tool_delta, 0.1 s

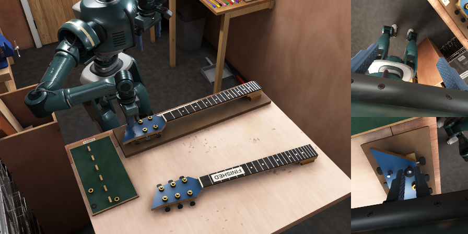R -176 989 929, 0 100 0, -43 0 90, 18. L -104 791 1193, 0 100 0, -55 0 -83, 110. Base. Camera 2036, 0 72 70, 100 0 0

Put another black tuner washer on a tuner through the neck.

R500501506501500500491 B500500500
